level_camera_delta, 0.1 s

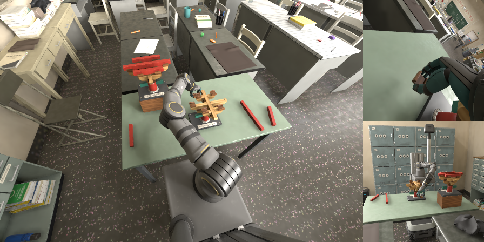R 95 679 660, 0 100 0, 86 0 50, 27, tips 15 20 104, 17 61 105, 3 60 106. Base. Head -15 57. Camera 764, 0 84 55, 100 0 0

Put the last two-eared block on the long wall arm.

R530453506500508499486t500510498i500495499m501496499 B500500500
